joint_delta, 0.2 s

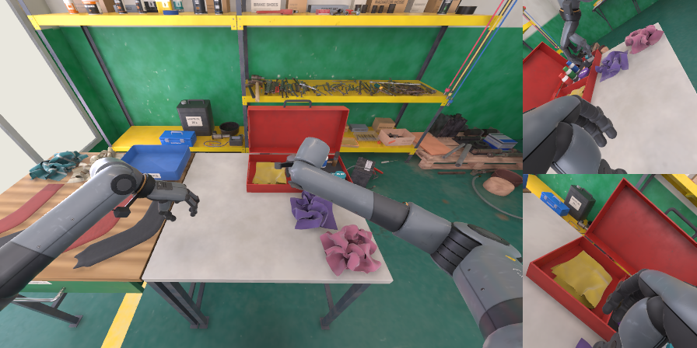R joints 48 44 -54 100 32 -72 59, 656 -112 967, 2 0 -100, 100 4 2, 36, tips 16 21 123, 26 73 124, 6 73 124, -13 40 67. L joints 11 62 -11 121 82 -71 -28, 497 244 967, 0 1 -100, -45 89 1, 40, tips 17 -19 123, 26 -75 124, 6 -75 125, -13 -40 66. Torso joints 701. Base. Head 0 42. Camera 134 0 1462, 74 0 -67, 0 -100 0

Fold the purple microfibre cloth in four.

R480547511538523512486501t500500500i500500500m500500500r500500500 L544468442512460505534501t500500500i500500500m500500500r500500500 B500500500 E499500
